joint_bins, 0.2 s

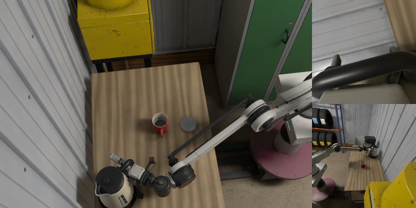R joints -27 70 106 -84 62 1, 1051 278 151, 82 -56 -10, -5 11 -99, 121. Torso joints 256. Base. Camera 843 861 1793, -1 -46 -89, -99 10 -5

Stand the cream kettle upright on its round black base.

128 128 129 128 128 128 254 128 128 128 128
